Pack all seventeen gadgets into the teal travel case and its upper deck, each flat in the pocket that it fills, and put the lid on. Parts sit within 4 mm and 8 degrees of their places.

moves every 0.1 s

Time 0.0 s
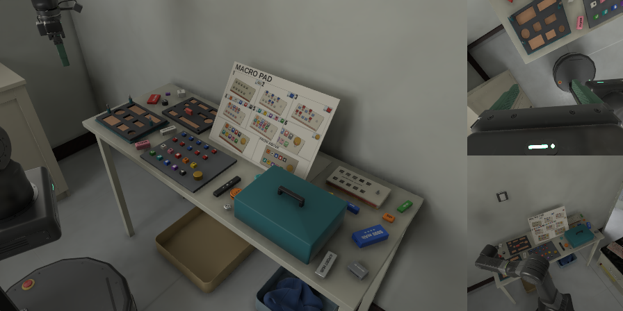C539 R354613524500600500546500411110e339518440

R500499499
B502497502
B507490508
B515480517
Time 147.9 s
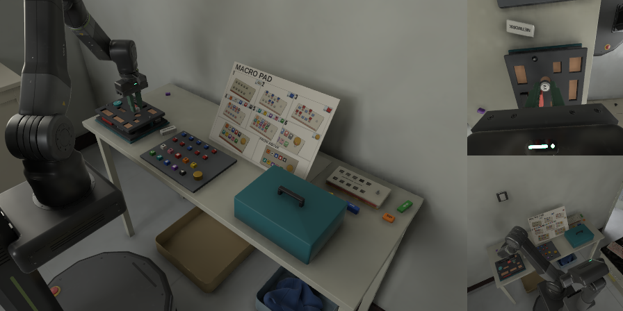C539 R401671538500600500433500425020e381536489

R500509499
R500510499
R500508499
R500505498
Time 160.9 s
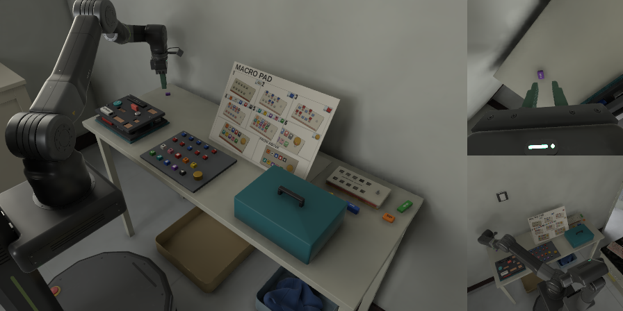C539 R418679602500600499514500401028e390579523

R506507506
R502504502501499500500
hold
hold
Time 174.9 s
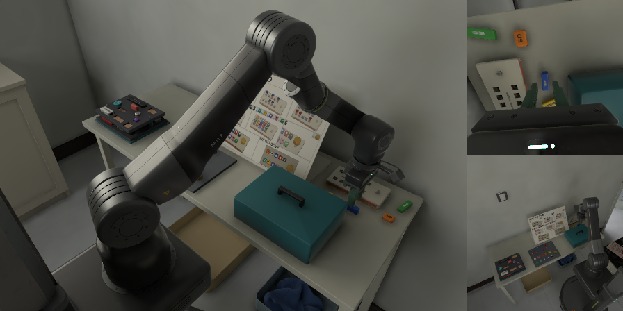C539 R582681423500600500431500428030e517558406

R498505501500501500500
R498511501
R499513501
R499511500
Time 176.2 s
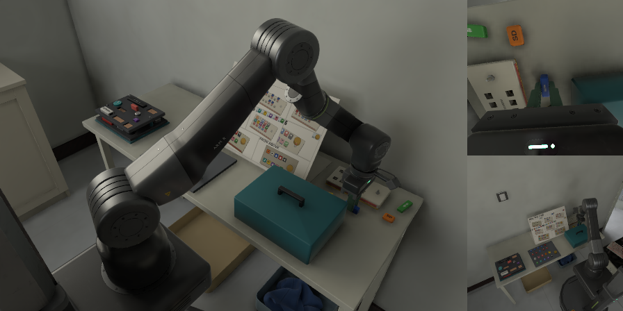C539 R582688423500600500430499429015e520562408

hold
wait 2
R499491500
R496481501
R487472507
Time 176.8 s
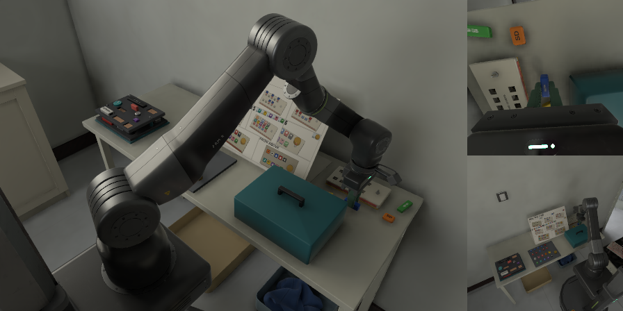C539 R581683424500600500430500429015e518560407

R477469514
R466472521
R458478526
R454483529500499500500
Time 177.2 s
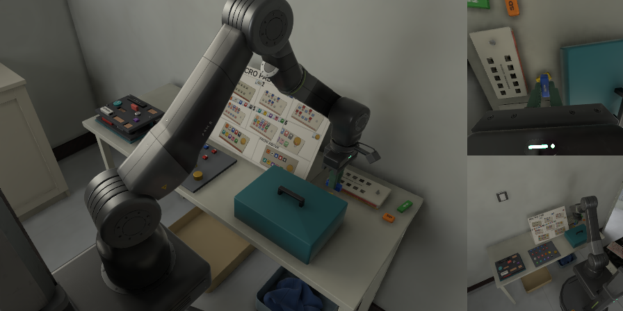C539 R566672433500600500430500428015e507549409

R453486529
R452488529
R452489529
R453490529
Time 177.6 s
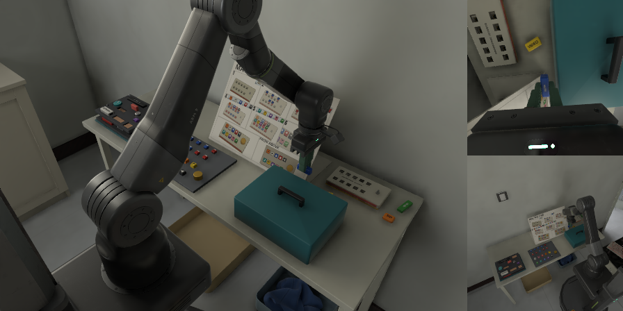C539 R546667446500600500431500428015e493542414

R453491529
R452493530
R452495530
R453497530501499500500
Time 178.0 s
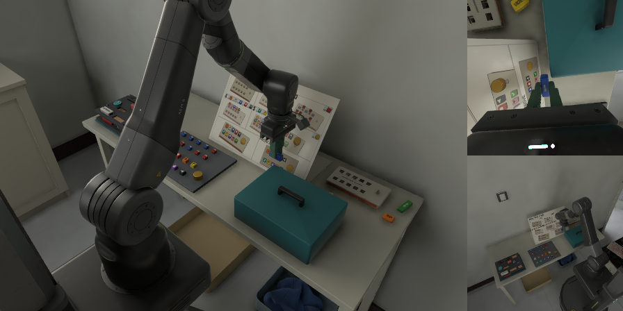C539 R526665459500600500431500428015e480537419

R453499529
R452500529
R452500529
R452499530
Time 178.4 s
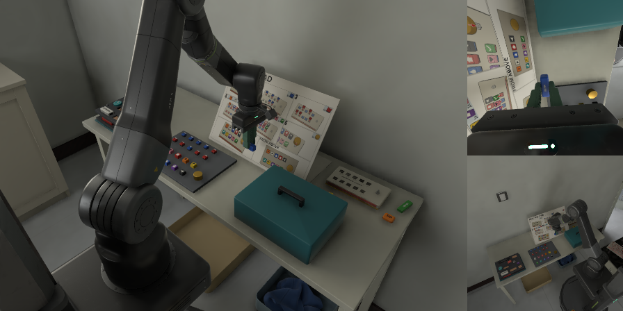C539 R506665472501600500431500427015e468536424

R453499530
R453500529
R453500529500499501500
R452499529
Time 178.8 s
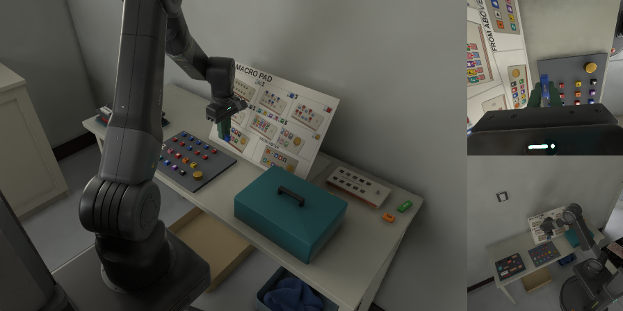C539 R485665485500600500432500427015e457537429

R452499529
R453499529
R453499529
R453500529
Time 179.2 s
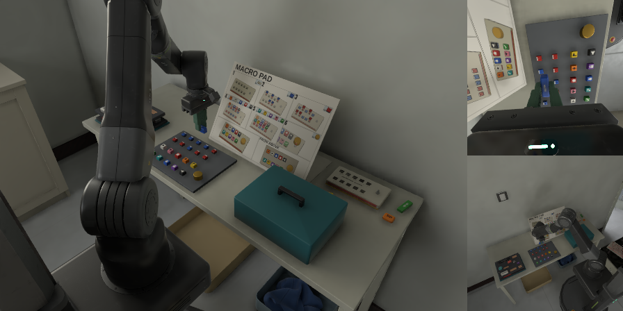C539 R465665498500600499432500427015e446540435

R453499529
R453499529
R453499529501499500500
R453500529
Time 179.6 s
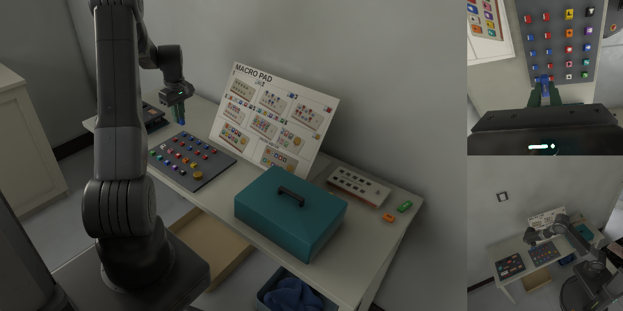C539 R444665510500600500432500426015e436545440

R453499529
R453499529
R453499529
R453499529
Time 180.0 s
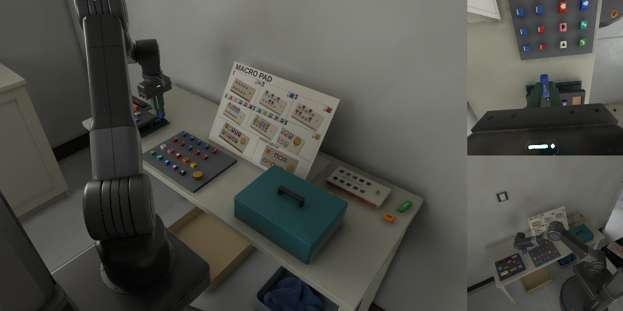C539 R424665523501600500432500426015e425553446

R452499529
R452499529500499501500
R453500529
R455500528
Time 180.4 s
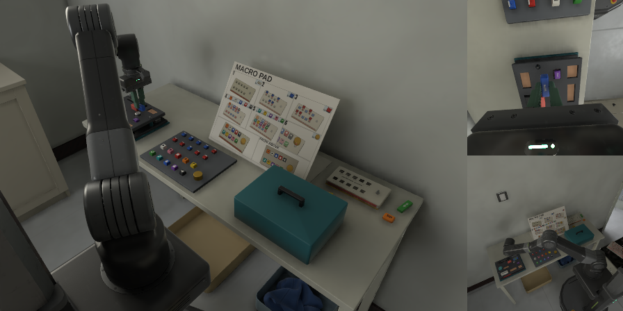C539 R404665536500600499433499426015e414565452

R456500527501500500500
R460502524
R466504521
R473505516
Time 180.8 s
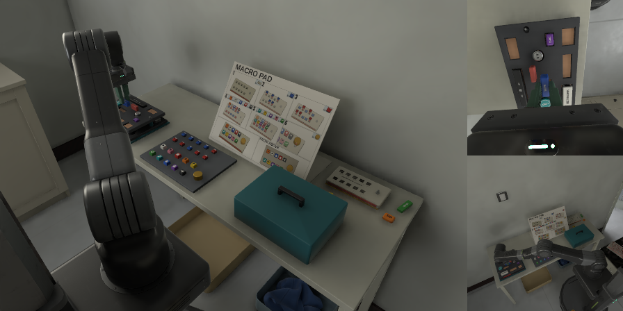C539 R387667546500600500433500426015e405581458

R480506512
R488506507
R494505503
R498502500
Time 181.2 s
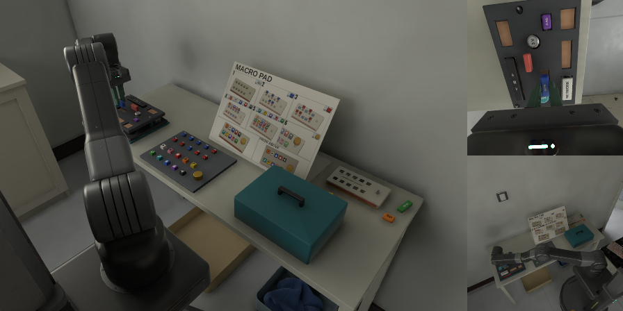C539 R383670549500600500433500426015e402591461

R500500499
hold
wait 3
R502499497
hold
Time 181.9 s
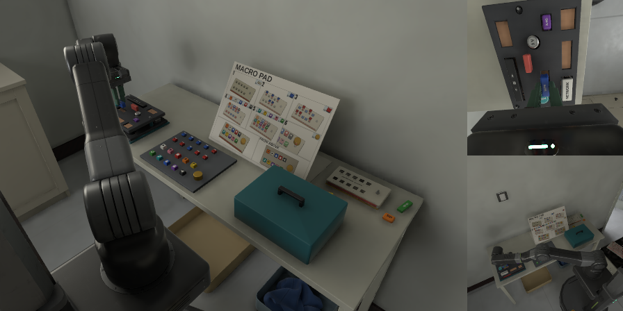C539 R383670549500600500433500426015e402591460

hold
hold
hold
R500505499500499500500
R500510498
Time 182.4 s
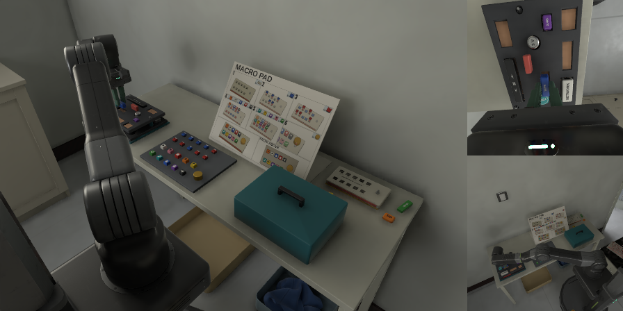C539 R383671549500600500434500425015e402591461

R500512498
R500508499
R500506499
R500504499
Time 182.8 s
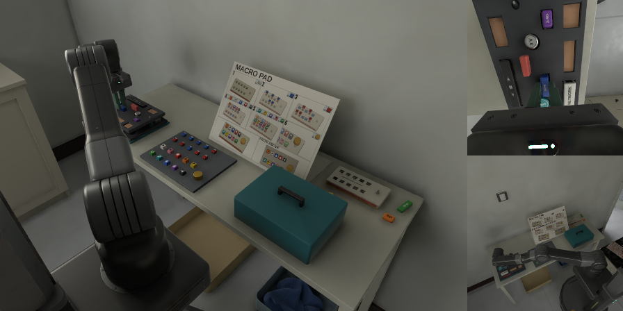C539 R383675549500600500434500425015e402593461

R500502498
R500501498
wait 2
R500500499500500500510
R500499499500500500507
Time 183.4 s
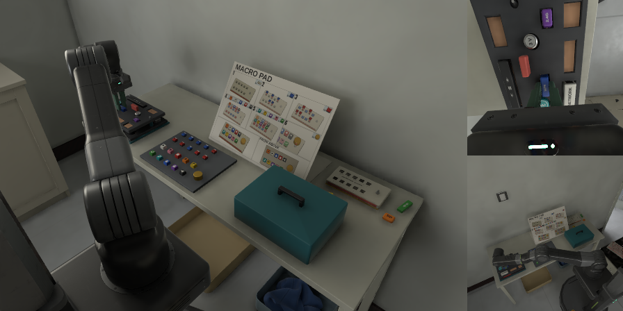C539 R383676549500600500434500425015e402593461

hold
hold
R501499499
hold
R501494498
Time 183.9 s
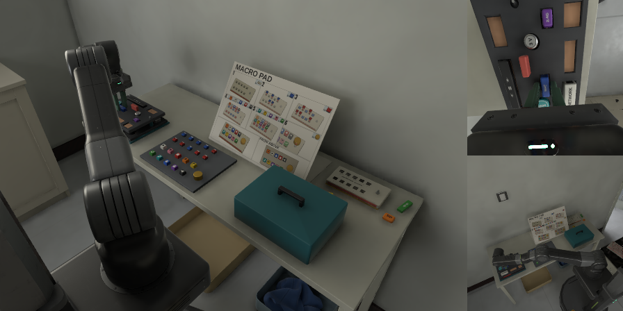C539 R383676549500600500434500425022e402593461

R501486498
R506479493500501500500
R517475485500504500500
R528476476500506500514
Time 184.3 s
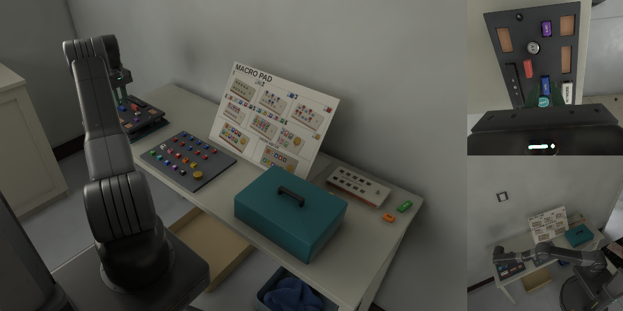C539 R386669546500600500432500427022e404584459

R537483468500507500500
R542491464500508500500
R544495464500509500500
R544498464500509500500
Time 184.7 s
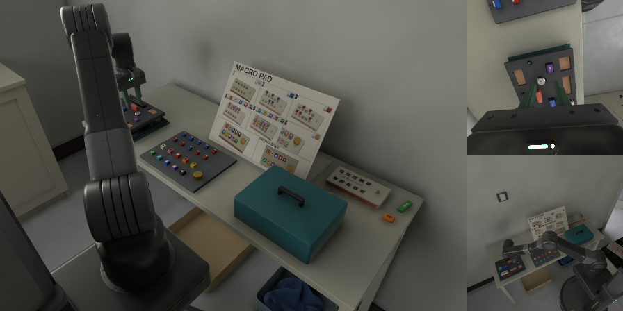C539 R403664533500600500424500435036e413563450

R544500464500509500500
R544500463500509500500
R544500464499508499500
R545500464499508499500
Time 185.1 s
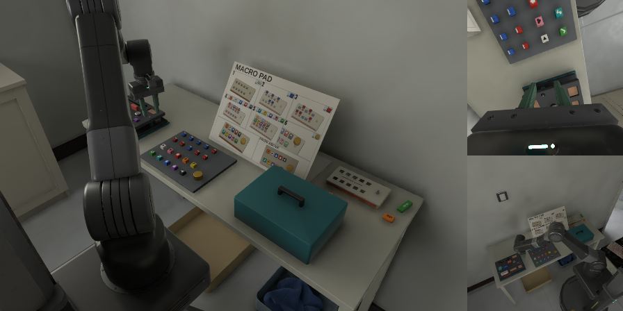C539 R422664517500600500416500446036e423550443

R545500465500509500500
R545500465500509500500
R545500465500509499500
R545500465500509499500
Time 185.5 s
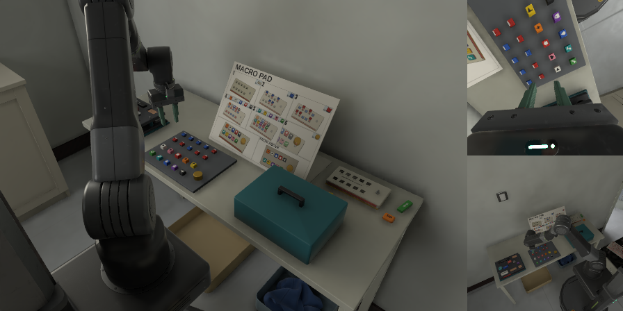C539 R442665503500600500410500457036e433542436

R545499465500509500500
R545500466499509500500
R546500466499508500500
R546500467500508500500
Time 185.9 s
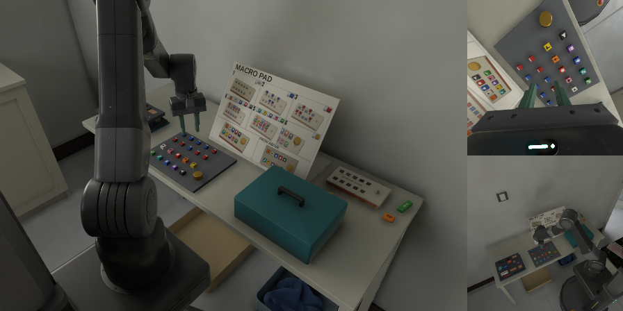C539 R461665489499600500405499469036e443537430

R546500466500509499500
R547500467500509499500
R547500468500509499500
R547500468500509500500
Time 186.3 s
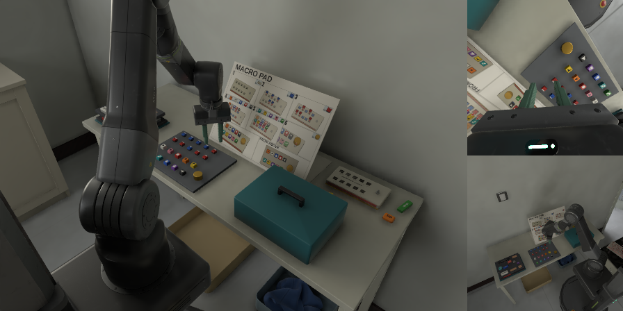C539 R481666475500600500402500482036e454534425

R547500468500509500500
R548500469500508499500
R548500470499508499500
R548501470499509500500
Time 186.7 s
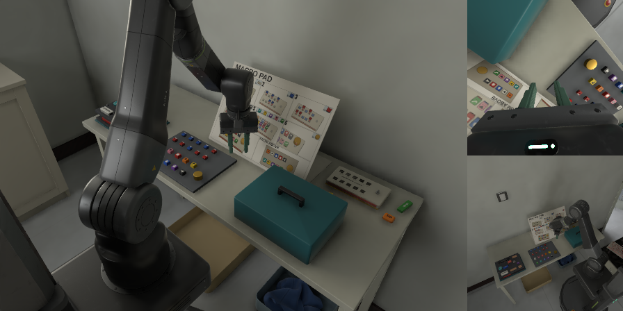C539 R502666462500600500400500495036e466533420

R549501471500509500500
R549500472500509499500
R550500473500509499500
R550500474500508499500
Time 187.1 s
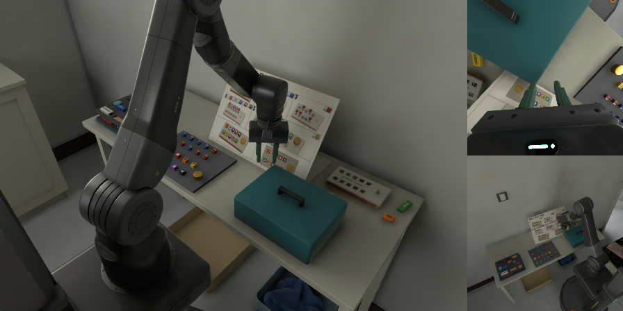C539 R523666451499600500400499508036e478535416

R550500475500509499500
R551500477499509499500
R552501478499509500500
R552503480500508500500
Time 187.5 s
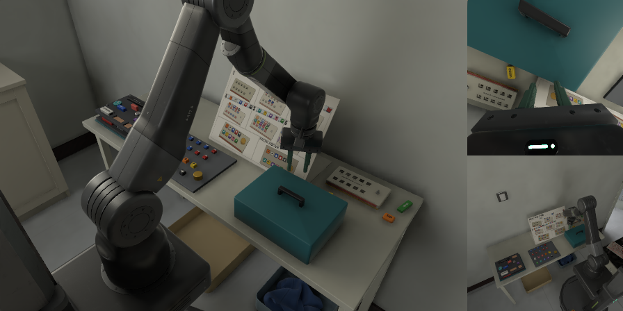C539 R545667441499600500402499521036e491539412

R551506482500508499500
R545512486500508499500
R537518490500506499500
R525522494500504500500
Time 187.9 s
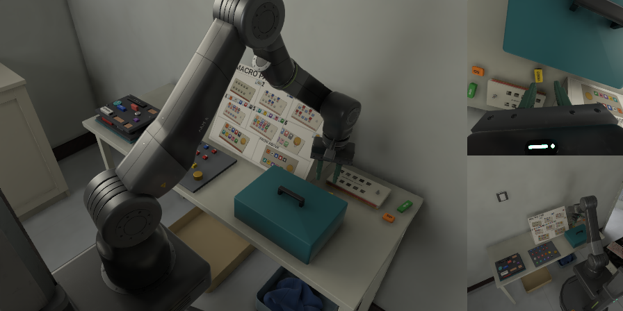C539 R565672435500600500405500532036e504548410

R512522497
R503519499500501499500
R499513500
R499507500
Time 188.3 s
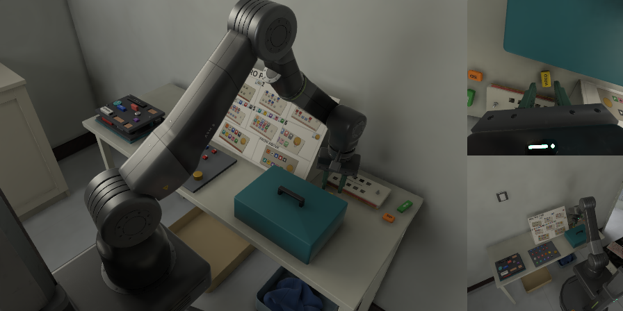C539 R568680434500600500406500534036e509553412

hold
hold
hold
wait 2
R498499501
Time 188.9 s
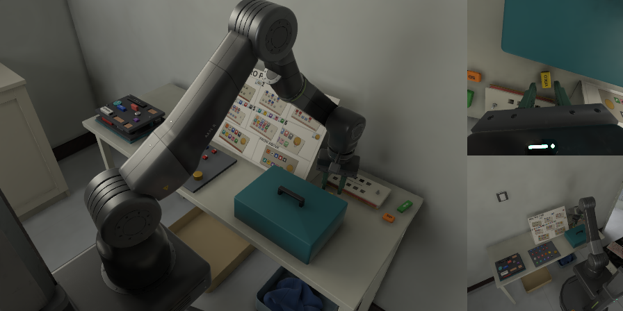C539 R569681434500600500406500534036e509554413

hold
hold
hold
R498506500
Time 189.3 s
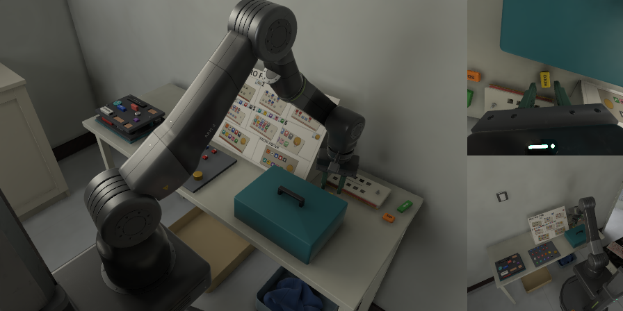C539 R568681434500600500406500534036e509554413

R498513500
R498516500
R499513500
R499509500
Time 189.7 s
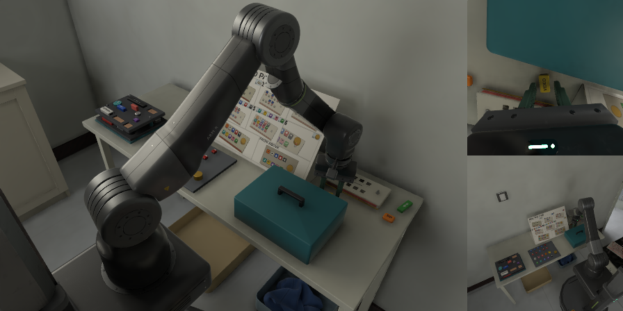C539 R568687434500600500406500534036e511557414

R499505500
R499502499
hold
hold
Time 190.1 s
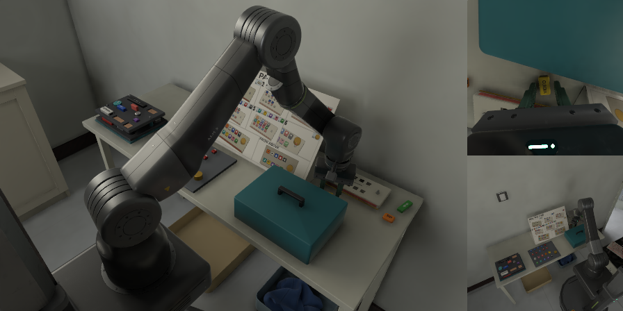C539 R568689434500600500406500534036e512558415

R499499500500500500464
R499500500
hold
hold
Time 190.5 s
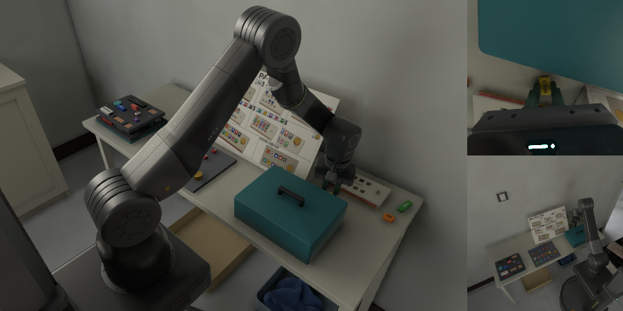C539 R568689434500600500406500534021e512558415

hold
hold
R499492500
R499481500
R499467500
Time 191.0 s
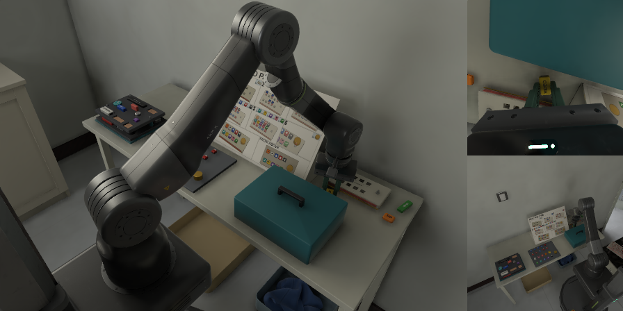C539 R568684435500600500406500534021e511556414

R499458500
R497454501
R493455504500499500500
R483465511500496500500
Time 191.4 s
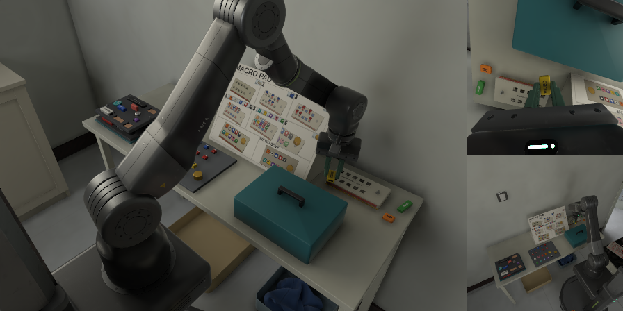C539 R566665436500600500406500533021e503546409

R472477519500494500500
R462489527499492500500
R457496531500490500500
R455501532500490501500
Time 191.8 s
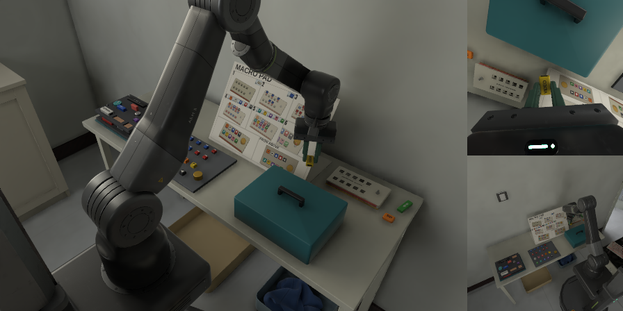C539 R550661447500600500402500520021e492540412

R455501532500490501500
R454501532500490500500
R454501532501490500500
R454501532501490500500
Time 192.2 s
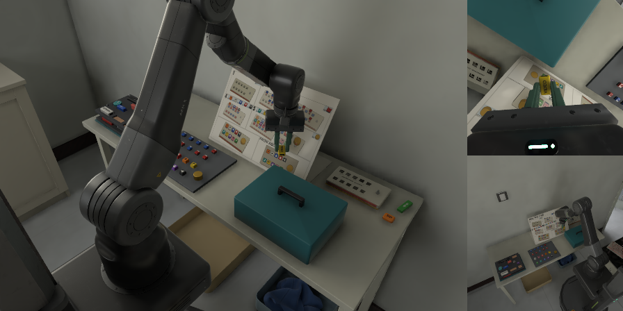C539 R530662461500600500400500506021e481538418

R455501532500490501500
R455501532500490501500
R455502532500490500500
R455502532501490500500
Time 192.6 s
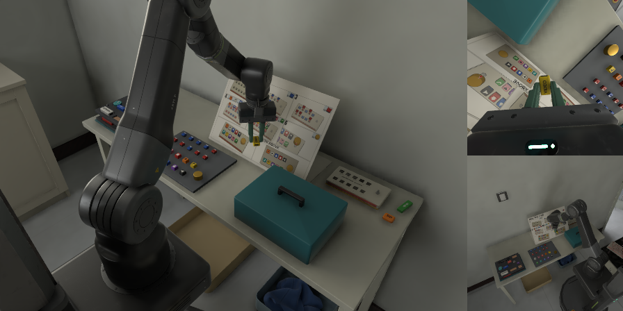C539 R511663475500600499400500491021e471538425

R455501532501490500500
R455501532501490501500
R455501531500490501500
R455501531500490500500
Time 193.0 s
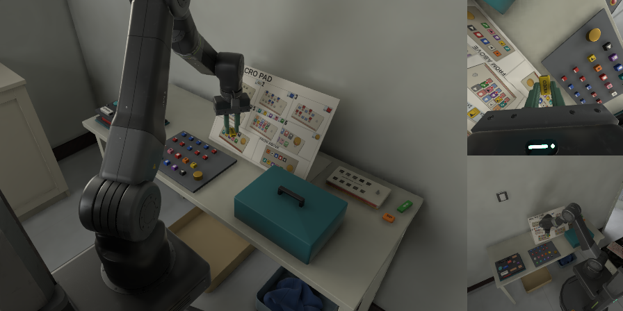C539 R492664489500600499403500476021e461539431

R455501532500490500500
R455501532501490501500
R455502531501490501500
R455501531500490500500
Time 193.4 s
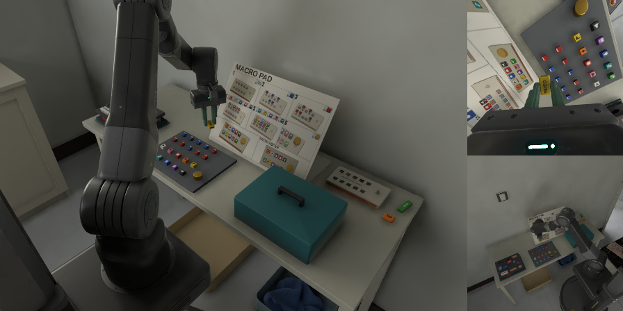C539 R472665503500600500408500462021e450543437

R455501531500490500500
R456501531501490501500
R456501531501490501500
R456501531500490500500
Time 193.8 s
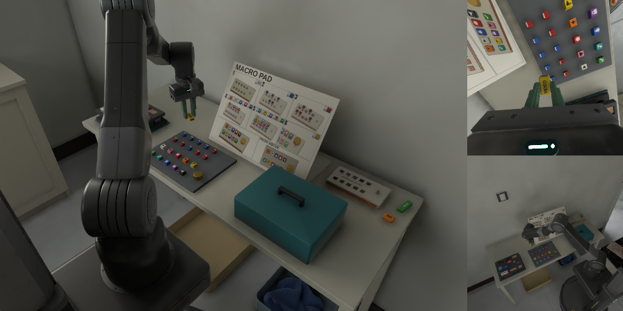C539 R453665517500600500414500448021e440549444

R455501531500490500500
R455501532501490500500
R455501532501490501500
R456502531500491501500
